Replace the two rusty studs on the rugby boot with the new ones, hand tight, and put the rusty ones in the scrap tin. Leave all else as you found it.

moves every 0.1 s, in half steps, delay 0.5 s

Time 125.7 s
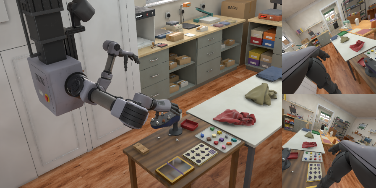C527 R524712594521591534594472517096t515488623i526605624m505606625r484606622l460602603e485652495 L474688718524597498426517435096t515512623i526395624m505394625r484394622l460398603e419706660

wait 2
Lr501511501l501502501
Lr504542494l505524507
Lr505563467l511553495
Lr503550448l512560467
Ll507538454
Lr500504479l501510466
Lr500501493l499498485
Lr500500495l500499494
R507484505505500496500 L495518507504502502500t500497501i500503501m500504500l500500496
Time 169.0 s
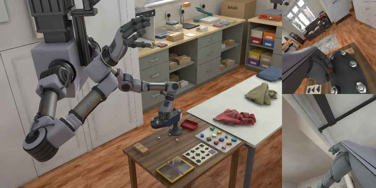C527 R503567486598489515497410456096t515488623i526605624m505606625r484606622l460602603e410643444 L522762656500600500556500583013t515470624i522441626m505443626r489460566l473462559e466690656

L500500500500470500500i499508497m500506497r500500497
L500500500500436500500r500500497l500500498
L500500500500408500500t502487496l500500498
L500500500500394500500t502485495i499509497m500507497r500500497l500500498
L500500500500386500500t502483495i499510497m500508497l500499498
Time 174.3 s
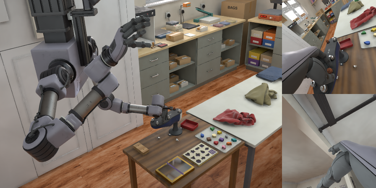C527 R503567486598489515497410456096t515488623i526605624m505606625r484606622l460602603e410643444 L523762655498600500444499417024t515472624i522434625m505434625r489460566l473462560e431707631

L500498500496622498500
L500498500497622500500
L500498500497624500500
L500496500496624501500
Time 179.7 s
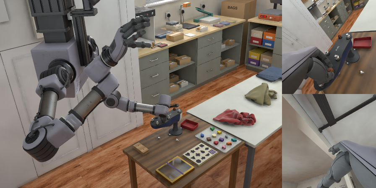C527 R502567486598489515497410456096t515488623i526605624m505606625r484606622l460602603e410643444 L523762656501600500538499408009t515467624i521441625m505444624r488458556l472460551e455699629

L501496502
L501492502500506500500
L503488500500520500500
L503484500500536500500
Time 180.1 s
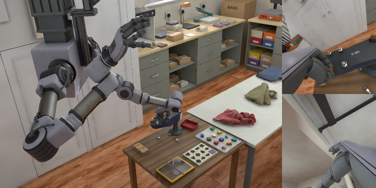C527 R502567486598489515497410456096t515488623i526605624m505606625r484606622l460602603e410643444 L523762656500600500594500465009t516466624i522441626m505443624r488458556l472460551e471688634

L500484500501550502500t501489497i499510496m500503499r500499500
L499480498501560502500t500488497i499511496
L499476498500560500500t501486496i499512496
L499482498500540500500t501483495i499512496m500505498
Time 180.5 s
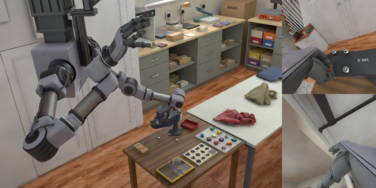C527 R503567486598489515497410456096t515488623i526605624m505606625r484606622l460602603e410643444 L523761656500600500595500469009t516467624i521441626m505444625r488458556l472460551e471688635

Lt502483494i499512495
Lt501486495m500504498
Lt501489496i499510496m500503499
R500502503 L500498500500502500500
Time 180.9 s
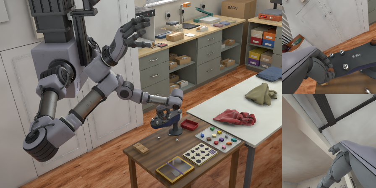C527 R503567486598489515497410456096t515488623i526605624m505606625r484606622l460602603e410643444 L523756656500600500574500433010t516467624i521441626m505444625r488457556l472460551e463694631

R496508521492496499500 L499488508501514502500m500502499
R493516545482490497500 L495478525503524500500
R488524558478488495500 L487476560508518501500
R488528561476488496500 L476480591514508501500
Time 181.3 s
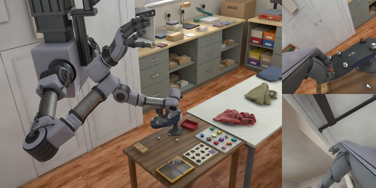C527 R503567486598489515497410456096t515488623i526605624m505606625r484606622l460602603e410643444 L523755656500600500570500429010t515467624i521441625m505444625r488457556l472460551e461695630

R488528558477488498500 L470484609517502502500
R489524547480490498500 L463486613517500502500
R494514528489494499500 L457488612517500505500
R499506511 L453492607516502507500
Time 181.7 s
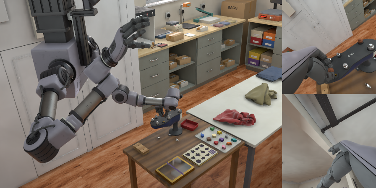C527 R501569493597489520497407463096t515488623i526605624m505606625r484606622l460602603e410646445 L522752660500600502562502421010t515468624i521441625m505444625r488457556l472460551e457698633

L448498607515506509500
R500500500 L442500606512508511500
L439502603511508514500
L437504600510510515500
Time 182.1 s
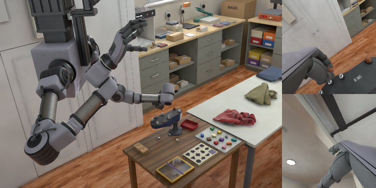C527 R499575504595490529497403477096t515488623i526605624m505606625r484606622l460602603e409649445 L514748685498599514560513421010t515468624i521441625m505444625r488457556l472460551e450701646

L433504598508512516500
L430504598508514516500
L429502596507516518500
L428502595506518521500
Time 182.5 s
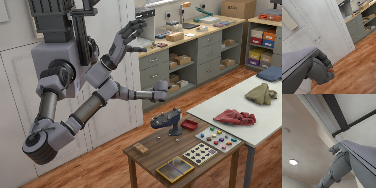C527 R499575504595491529498403477096t515488623i526605624m505606625r484606622l460602603e408647445 L504748705492597522556523420010t515468624i521441625m505444625r488457556l472460551e441701661

L429498594505520522500
L426496596503520523500
L426496596500522523500
L426496593498522523500
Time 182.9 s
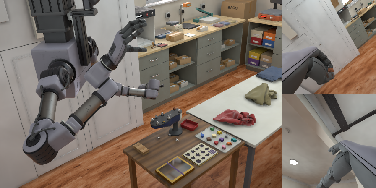C527 R499575504595491529498403477096t515488623i526605624m505606625r484606622l460602603e409647445 L490749726483594529545534417010t515468624i521441625m505444625r488457556l472460551e429699675

L425494592495520525500t501486496i499510496m500503499
L427492590492518525500t501484495i499511496m500504499
L427492590489516524500t501482494i499512495m500505498
L424490590488514523500
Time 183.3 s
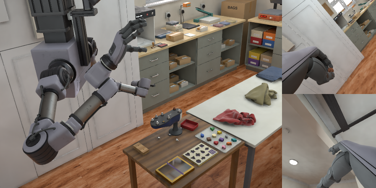C527 R499575504595491529498403477096t515488623i526605624m505606625r484606622l460602603e409647445 L474748746473590535527542413010t515468624i521441625m505444625r488457556l472460551e416691689

L426486586486514521500t503483494
L437484577488512517500
L448482566490508513500
L458484552492506509500
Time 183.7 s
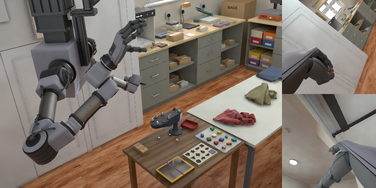C527 R499575504595491529498403477096t515488623i526605624m505606625r484606622l460602603e409647445 L458747765463586536506541409010t515467624i521441625m505443625r488457556l472460551e407679702

L474488531495504507500
Lt502489497i499510497m500502499
hold
hold
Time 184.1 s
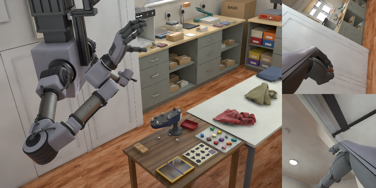C527 R499575504595491529498403477096t515488623i526605624m505606625r484606622l460602603e409647445 L443744783453583532493532406009t515467624i521441625m505444625r488457556l472460551e403665712

B500500499
B503498491
B509493475
B516488456
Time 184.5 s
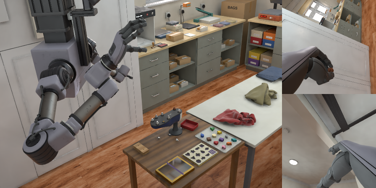C527 R499575504595491529497403477096t515488623i526605624m505606625r484606622l460602603e409647445 L439742788451582530489529405010t515467624i521441626m505443625r488457556l472460551e403661714

L505502496 B520484442
B523482435
B523481432
B522482436
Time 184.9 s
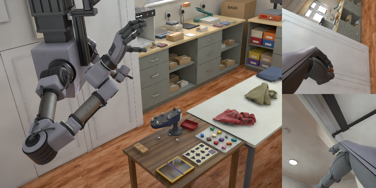C527 R498575502596491527497403477096t515488623i526605624m505606625r484606622l460602603e406647443 L443742787451582531488529405010t515468624i521441626m505443625r488457556l472460551e408661712

B518485447
Lt502487496m500503499 B513490463
Lt503485495i499512496m500504498 B507496481
Lt503484495 B504499489
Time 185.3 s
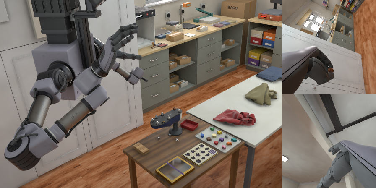C527 R489575476599491509493403478096t515488623i526605624m505606625r484606622l460602603e388647436 L489742766458582540470529409010t515467624i521441626m505443625r488457556l472460551e439661701

Lt502486496i499511496m500503499 B508498481
Lt502488496i499510496m500502499 B515495463
Lt502487496i499511496m500503499 B523492446
B527490436
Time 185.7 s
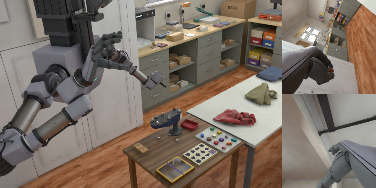C527 R481575461600491497490403479096t515488623i526605624m505606625r484606622l460602603e376647433 L515743748463582544459529413010t515467624i521441626m505443625r488457556l472460551e458661690

Lt502488496i499510496m500502499 B528489433
B527490434
B524492443
Lt502487496i499511496m500503499 B518494458
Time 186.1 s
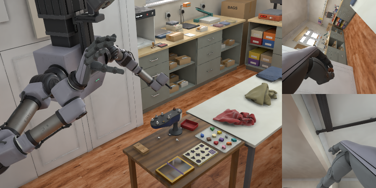C527 R476575453599491490489403480096t515488623i526605624m505606625r484606622l460602603e368647433 L531742738467582547453529417010t515467624i521441626m505443625r488457556l472460551e473661681

Lt502485496i499512496m500504499 B510496475
Lt503483494i499513495m500505498
hold
Lt502486495i499512495m500504498
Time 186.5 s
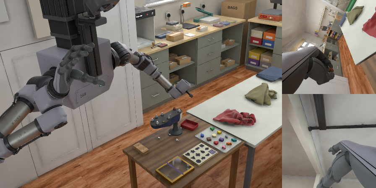C527 R462575434595491471485403483096t515488623i526605624m505606625r484606622l460602603e352647435 L570743703476582553438529427010t515467624i521441625m505443625r488457556l472460551e501661659

Lt502489497i499510496m500502499
hold
hold
R500502500 L500502500i499510497
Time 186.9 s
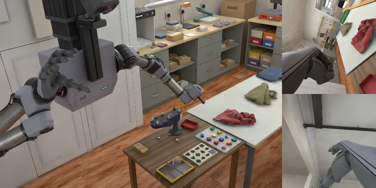C527 R456575428593491465484403484096t515488623i526605624m505606625r484606622l460602603e348647436 L581742690479582554434529431009t515467624i521441626m505444625r488457556l472460551e507661653

R500510500e500510500 L500510500e500510500
R500522500e499520498 L500522500e500522500
R500536500e500536500 L500536500e500536500
R500544500e508560501 L500546500e497548497
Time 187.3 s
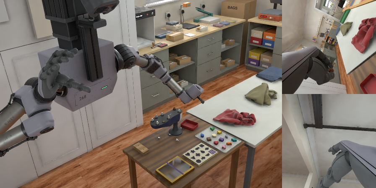C527 R456575429593491465484403483096t515488623i526605624m505606625r484606622l460602603e348647436 L580742691479582554434529431010t515468624i521442625m505444625r488457556l472460551e507661653

R500552500e515578503 L500552500e497558493
R500550500e515572503 L500550500e497556493
R500544500e504550502 L500544500e499546498
R500540500e497536500 L500540500e501538502
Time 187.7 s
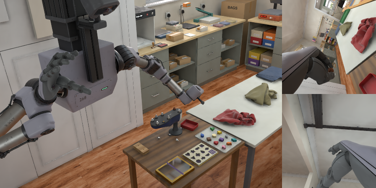C527 R456579429593491465484403484096t515488623i526605624m505606625r484606622l460602603e348651436 L580747691479582554434529431010t515468624i521441626m505443625r488457556l472460551e507666653

R500542500e497538500 L500540500e501540502
R500542500e501544502 L500542500e500542500
R500540500e499540498 L500540500e501540502
R500540500e499538498 L500540500e501540502
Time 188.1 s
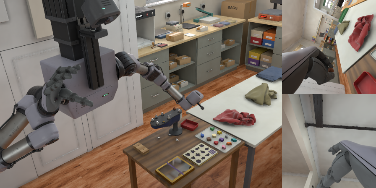C527 R456589429593491465484403484096t515488623i526605624m505606625r484606622l460602603e351665437 L580757690479582554434529431010t515468624i521441626m505443625r488457556l472460551e506677652

R500542500e497538500 L500542500e501540502
R500542500e500542500 L500544500e500544500
R500542500e500544500 L500544500e500544500
R500544500e500546500 L500544500e500544500
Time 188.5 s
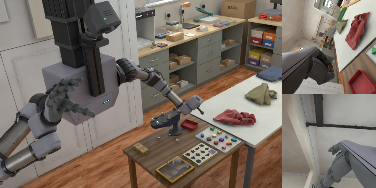C527 R456598429593491465484403484096t515488623i526605624m505606625r484606622l460602603e351674437 L580766691479582554434529431010t515468624i521441626m505443625r488457556l472460551e506685652

R500544500e500546500 L500542500e500542500
R500540500e496536498 L500540500e501538502
R500530500e483506495 L500530500e505524509
R500518500e482492497 L500518500e506512508
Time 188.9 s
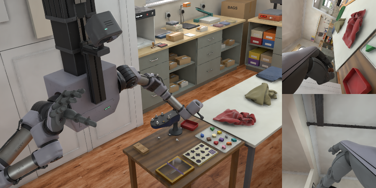C527 R456606429593491465484403484096t515488623i526605624m505606625r484606622l460602603e350683437 L580774691479582554434529431010t515468624i521441626m505443625r488457556l472460551e506695652

Re492494499 Le504504505
hold
hold
hold
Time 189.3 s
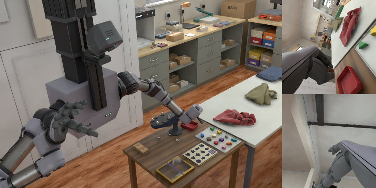C527 R456615429593491465484403483096t515488623i526605624m505606625r484606622l460602603e349689436 L580783691479582554434529431010t515468624i521441626m505443625r488457556l472460551e507702653

hold
L498520507
L496538514
L491554520t501487496i499511496
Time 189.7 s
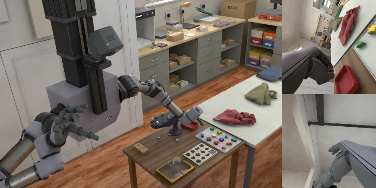C527 R456616429593491465484403484096t515488623i526605624m505606625r484606622l460602603e348688436 L580784691479582554434529431010t515468624i521441626m505443625r488457556l472460551e507702653

L490558523t501485495m500503499
L490556523499502498500t502483494i499513495m500504498
L491548520t503483494
L493536516m500505498
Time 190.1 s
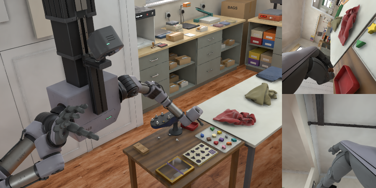C527 R456616429593491465484403484096t515488623i526605624m505606625r484606622l460602603e348687436 L580789692479582554434529431010t515468624i521441626m505443625r488457556l472460551e505708651

L494528512
Lt502486496i499512496m500503499
L500506503t502489497i499511496m500502499
L501500502
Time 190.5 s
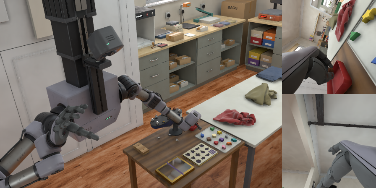C527 R456616429593491465484403484096t515488623i526605624m505606625r484606622l460602603e348687436 L578798697480582553433528431009t515467624i521441626m505443625r488457556l472460551e504719642

hold
Lt501491497i499508497
L500500500500498500500t500497499i500503499m500501500
L500500500500496500500t500501500i500499500m500499500
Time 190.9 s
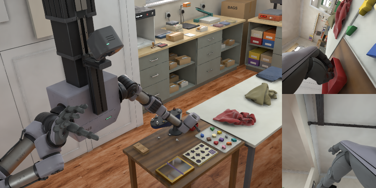C527 R456616429593491465484403484096t515488623i526605624m505606625r484606622l460602603e348687436 L578802698480582553433529431010t515468624i521442626m505443625r488457556l472460551e505722638

L502500499500494500500
L502498499i500499500m500499500
L503486495500502500500t500501500i500499500m500498500
L504470489500506500500t500503500i500497500m500496500
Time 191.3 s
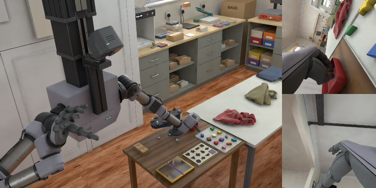C527 R456616429593491465484403484096t515488623i526605624m505606625r484606622l460602603e348687436 L578802698480582553434529431011t515468624i521442626m505443625r488457556l472460551e505722638

L506454482t500505500i501493500m500493500r500501503l500501502
L510446474t500503500i500495500r500503506l500501504
L511446473t500501500r500503507l500501504
L508454478t500498500i500500499r500502506l500501505
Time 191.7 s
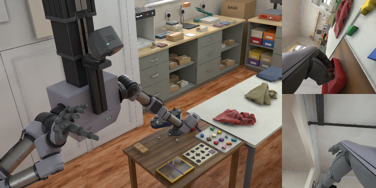C527 R456616428593491465484403484096t515488623i526605624m505606625r484606622l460602603e348687436 L578801697479582553435529430014t515470624i522439626m505442625r488457556l472460551e506722638

L504472486r500500504l500501504
Lr500500503l500501504
hold
hold
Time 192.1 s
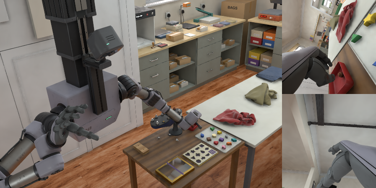C527 R456616429593491465484403484096t515488623i526605624m505606625r484606622l460602603e348687436 L580789692480582553434529431024t515473624i522434626m505435626r489460562l473461555e504711649

hold
hold
Lt500501500i500498501m500501499
Lt500510502i501489503m500508494
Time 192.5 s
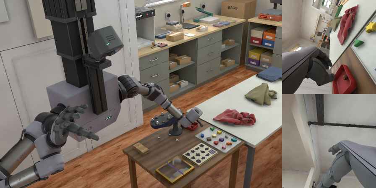C527 R456616429593491465484403483096t515488623i526605624m505606625r484606622l460602603e348687436 L580787691480582553434529431022t515472624i522434625m505435626r489460566l473462560e506707651

Lt500524502i502475502m500519477
Lt500534499i503468499m500520462
Lt501530497i503473497m500511464
Lm500504476
Lm500501489
Lt500503499m500501494
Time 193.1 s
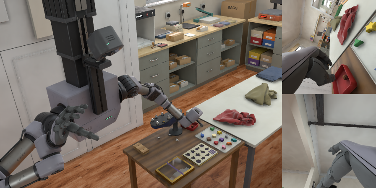C527 R456616429593491465484403484096t515488623i526605624m505606625r484606622l460602603e348687436 L580787691480582553434529431033t515482626i523422628m505445617r489460566l473462560e506707651

Lm500499496
R500496500e502502499 L500496500
R500482500e503490500 L500482500e500482500
R500464500e503470500 L500464500e500464500
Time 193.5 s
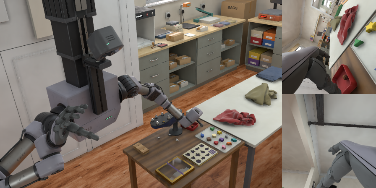C527 R456616429593491465484403484096t515488623i526605624m505606625r484606622l460602603e348687436 L580787691480582553434529431070t515511623i526395625m505457578r489460566l473462560e506707651

R500454500e497450500 L500452500e501452502
R500450500e492438499 L500450500e501448504
R500454500e494446499 L500454500e501454502
R500466500e506476501 L500466500e499470496
